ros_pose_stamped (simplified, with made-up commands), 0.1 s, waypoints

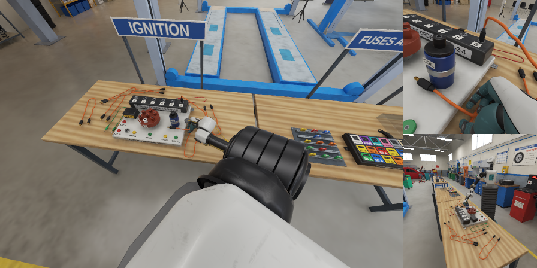R 422 -426 30, 34 32 -88, 69 -72 0, 10, tips 15 29 124, 15 65 125, 7 43 74, -10 40 66, -21 39 59. Base. Head -52 55. Camera 34 -62 736, 35 -45 -82, -79 -61 0
pose: {position: {x: 0.4222, y: -0.4256, z: 0.0302}, orientation: {x: -0.900, y: -0.363, z: -0.223, w: 0.090}}
gripper: {position: 0.0098}
thumb: {thumb_x: 0.0151, thumb_y: 0.0291, thumb_z: 0.1241}
index: {index_x: 0.0152, index_y: 0.0647, index_z: 0.1253}
middle: {middle_x: 0.0065, middle_y: 0.0431, middle_z: 0.0736}
ring: {ring_x: -0.0098, ring_y: 0.0403, ring_z: 0.0657}
little: {little_x: -0.0213, little_y: 0.0389, little_z: 0.0594}
base: {forward: 0.0000, left: 0.0000, turn_left: 0.000}
head: {pan: -0.913, tilt: 0.961}

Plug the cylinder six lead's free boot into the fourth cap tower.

pose: {position: {x: 0.4222, y: -0.4257, z: 0.0301}, orientation: {x: -0.900, y: -0.363, z: -0.223, w: 0.091}}
gripper: {position: 0.0054}
thumb: {thumb_x: 0.0151, thumb_y: 0.0322, thumb_z: 0.1241}
index: {index_x: 0.0152, index_y: 0.0602, index_z: 0.1253}
middle: {middle_x: 0.0064, middle_y: 0.0435, middle_z: 0.0732}
ring: {ring_x: -0.0099, ring_y: 0.0404, ring_z: 0.0642}
little: {little_x: -0.0206, little_y: 0.0389, little_z: 0.0587}
base: {forward: 0.0007, left: 0.0004, turn_left: 0.000}
head: {pan: -0.908, tilt: 0.961}
